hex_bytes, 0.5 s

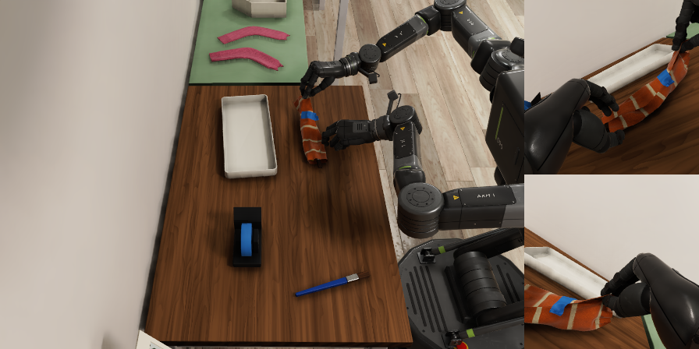R 122 983 1237, -63 74 -26, -73 -67 -14, 0, tips 14 40 125, 23 48 125, 4 46 125, -10 43 56, -22 42 51. L 198 1019 1059, -36 89 27, 93 38 0, 30, tips 15 -24 125, 24 -69 125, 6 -70 125, -10 -40 66, -21 -39 60. Base. Camera 1078, -1 74 68, 100 1 0

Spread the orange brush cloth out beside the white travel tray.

800800800800800800FFF8008008008008008008008008008008008008008008006F07C277BA736C08EDAE9800800800800800800800800800800800800800800800800800800
